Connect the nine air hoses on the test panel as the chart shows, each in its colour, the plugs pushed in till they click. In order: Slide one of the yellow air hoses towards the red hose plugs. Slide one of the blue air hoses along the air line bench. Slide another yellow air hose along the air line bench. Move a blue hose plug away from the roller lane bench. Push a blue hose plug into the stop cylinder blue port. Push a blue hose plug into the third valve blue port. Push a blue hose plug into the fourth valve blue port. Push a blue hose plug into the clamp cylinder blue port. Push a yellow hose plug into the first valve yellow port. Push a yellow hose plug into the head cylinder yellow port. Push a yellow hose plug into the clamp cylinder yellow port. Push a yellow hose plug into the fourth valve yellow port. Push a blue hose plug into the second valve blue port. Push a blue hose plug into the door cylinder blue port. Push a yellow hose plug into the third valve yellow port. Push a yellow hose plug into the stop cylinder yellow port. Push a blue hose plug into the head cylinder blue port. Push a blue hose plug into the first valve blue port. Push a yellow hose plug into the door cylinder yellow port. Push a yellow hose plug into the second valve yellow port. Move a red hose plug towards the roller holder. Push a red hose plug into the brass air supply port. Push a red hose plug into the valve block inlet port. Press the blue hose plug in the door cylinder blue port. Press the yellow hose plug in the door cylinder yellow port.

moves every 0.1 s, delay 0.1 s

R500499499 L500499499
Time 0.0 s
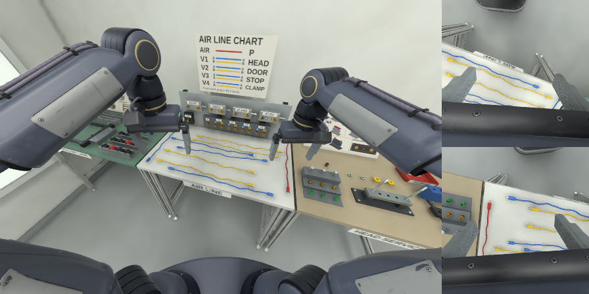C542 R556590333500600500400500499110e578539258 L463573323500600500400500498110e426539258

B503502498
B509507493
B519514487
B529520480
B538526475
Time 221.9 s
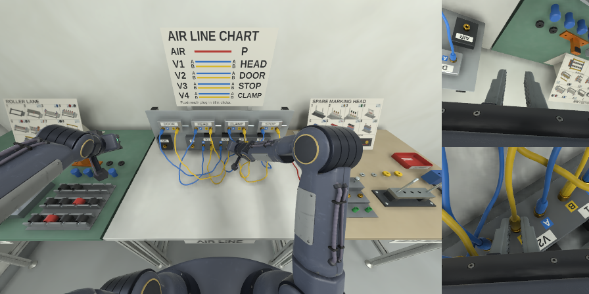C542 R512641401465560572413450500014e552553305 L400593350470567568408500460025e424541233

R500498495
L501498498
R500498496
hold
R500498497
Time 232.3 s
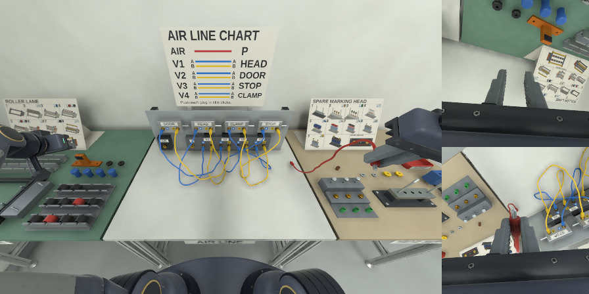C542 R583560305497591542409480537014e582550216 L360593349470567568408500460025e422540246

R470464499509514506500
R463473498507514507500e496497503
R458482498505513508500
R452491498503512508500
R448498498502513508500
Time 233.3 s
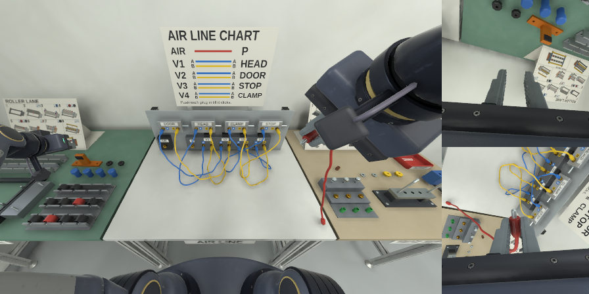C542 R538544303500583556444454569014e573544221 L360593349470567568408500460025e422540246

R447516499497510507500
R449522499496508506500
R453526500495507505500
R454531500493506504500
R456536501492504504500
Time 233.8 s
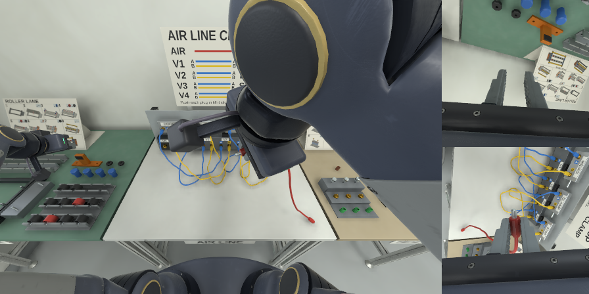C542 R511554303501586551462453580014e562540227 L360593349470567568408500460025e422540246

R458539501491503503500
R459542501490503502500
R459542502489503502500
R460543502489503502500e459502511
R462542502490502502500
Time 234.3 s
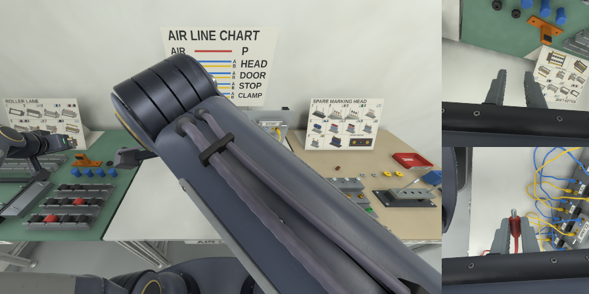C542 R488574303501593536470466589014e541539228 L360593349470567568408500460025e422540246

R462543502490502502500
R464543502491502502500e470504520
R464546502492502501500e478501529
R467546503493501501500e483500532
R468548503493501501500e479504530
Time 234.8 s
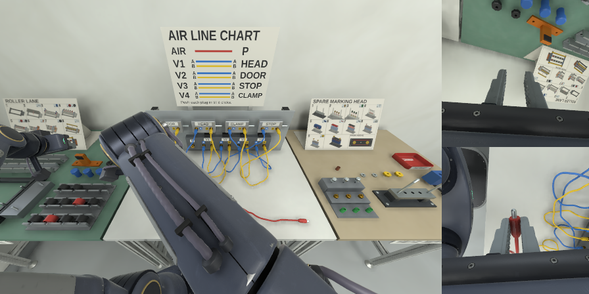C542 R469597304501598520475481595014e524541237 L360593349470567568408500460025e422540246

R470549503494500501500e476508527
R472549503495500501500e474511523
R473550503495500501500e470515520
R473551503495500501500e466519517
R473550503496500501500e462524512
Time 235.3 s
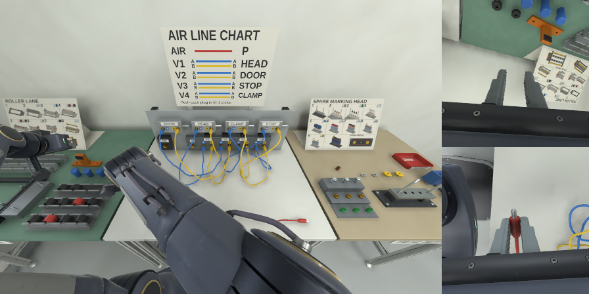C542 R453623305501600509476492597014e510546250 L360593349470567568408500460025e422540246

R474551503496500501500e457531505
R477548503496500501500e457536498
R481543502497499501500e461537495
R488535502e474528497
R495529501
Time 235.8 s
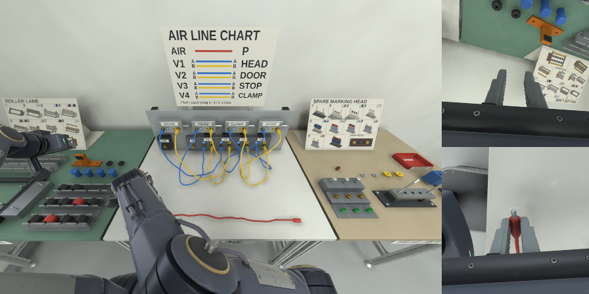C542 R440648307500600501476500597014e490561252 L360593349470567568408500460025e422540246

R499520500500500500500
R500513499
R501507500
hold
hold
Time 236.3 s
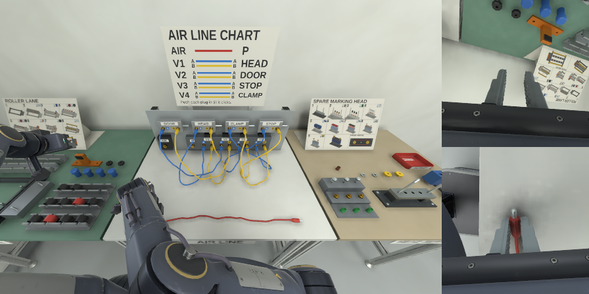C542 R438658307500600500476500597014e485567253 L360593349470567568408500460025e422540246

R501499499
hold
hold
hold
R502499499
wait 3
R501499500500500500511
hold
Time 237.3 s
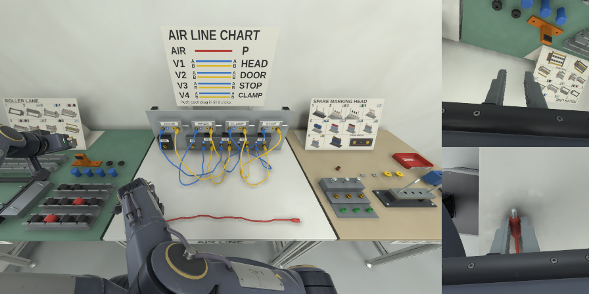C542 R439658307500600500476500597014e485567252 L360593349470567568408500460025e422540246

hold
hold
hold
hold
R501496499
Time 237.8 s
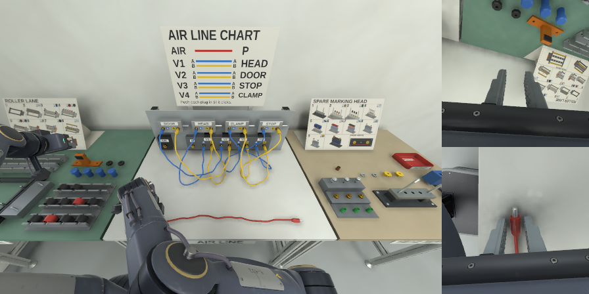C542 R439658307500600500476500597025e485567253 L360593349470567568408500460025e422540246

R501489499
R501478499
R501466499
R500459499
R500455499e507491494
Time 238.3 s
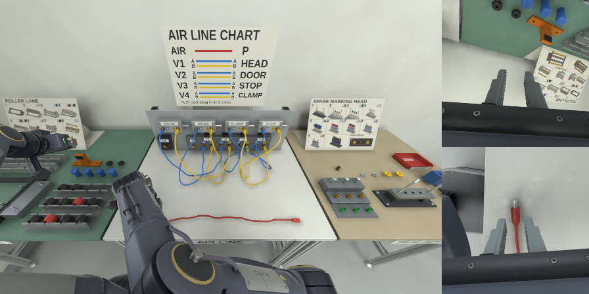C542 R439647307500600500476500597025e488564252 L360593349470567568408500460025e422540246

R501461499e505494495
R501471499
R501483499
R501492499
hold
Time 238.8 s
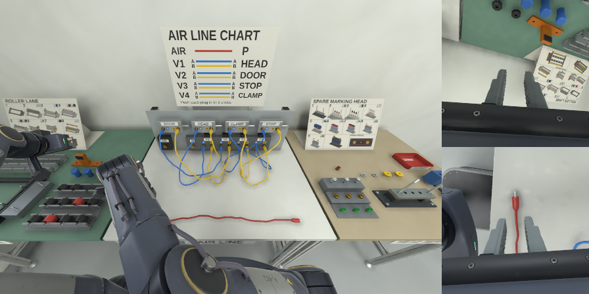C542 R438632307500600500476500597025e491560250 L360593349470567568408500460025e422540246

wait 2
R502499501
R506498504501499500500
R511496509502497499500
R516494514504496498500
R521492519505495497500
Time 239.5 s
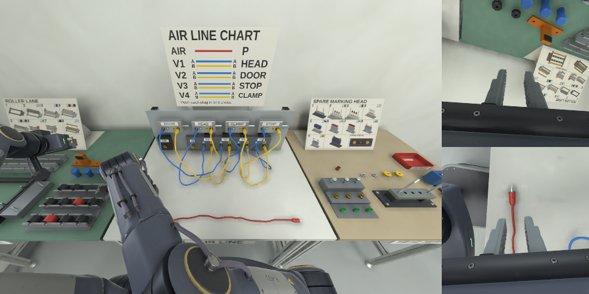C542 R441631310501600502473498596025e492560250 L360593349470567568408500460025e422540246

R527491523505493496500
R534488527506492495500
R540486530507490493500e506494501
R547483532507489491500e506494500
R553482533506489490500e508493502
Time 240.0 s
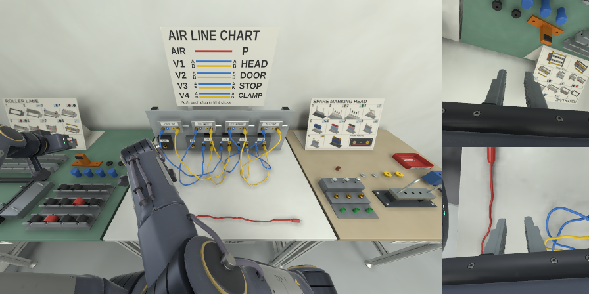C542 R457626324509599513459492591025e495556251 L360593349470567568408500460025e422540246

R561480533505488489500e510492502
R569479531504487487500e512491502
R575478528503486485500e513490502
R580478523500486483500e513490502
R587477518497486482500e514490502
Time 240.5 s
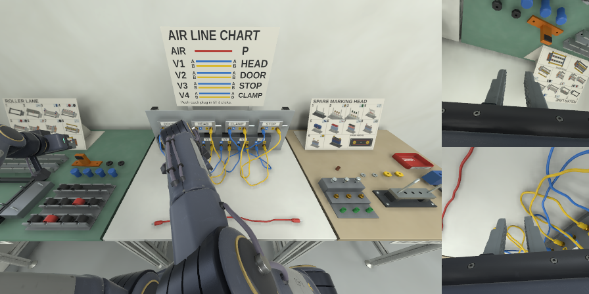C542 R491615340526593524438497578025e501552252 L360593349470567568408500460025e422540246

R594476510495486482500e520487500
R581475497497490488500e532481492
R547474484503499500500e543478478
R526470475509508507500e545481467
R527467471512515507500e542487463
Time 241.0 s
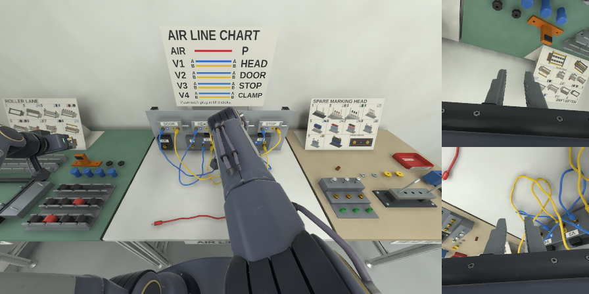C542 R526603340537589527428508569025e515543249 L360593349470567568408500460025e422540246

R536470470511518506500e541491464
R540478471509518506500e541494469
R540486472507518506500e543496475
R540494474505518506500e545498481
R538502477503518506500e545500488
